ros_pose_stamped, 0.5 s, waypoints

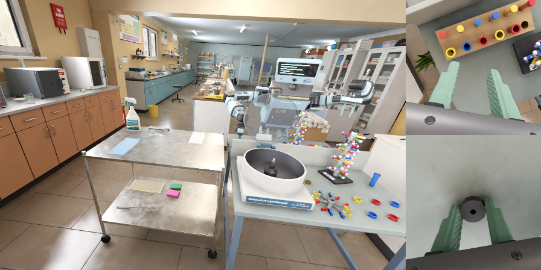R 457 -434 16, 1 1 -100, 99 -13 0, 29. L 536 248 334, 21 -13 -97, -52 -85 0, 36. Base. Camera 1801 -595 618, -91 -10 -40, -14 99 6
right_pose: {position: {x: 0.4568, y: -0.4338, z: 0.0164}, orientation: {x: -0.751, y: -0.660, z: -0.004, w: 0.001}}
right_gripper: {position: 0.0291}
left_pose: {position: {x: 0.5362, y: 0.2485, z: 0.3342}, orientation: {x: 0.955, y: -0.269, z: 0.122, w: 0.035}}
left_gripper: {position: 0.0364}
base: {forward: 0.0000, left: 0.0000, turn_left: 0.000}

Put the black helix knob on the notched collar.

right_pose: {position: {x: 0.4567, y: -0.4309, z: 0.0452}, orientation: {x: -0.753, y: -0.658, z: -0.002, w: 0.001}}
right_gripper: {position: 0.0184}
left_pose: {position: {x: 0.5363, y: 0.2484, z: 0.3342}, orientation: {x: 0.956, y: -0.265, z: 0.119, w: 0.034}}
base: {forward: 0.0001, left: 0.0000, turn_left: 0.000}
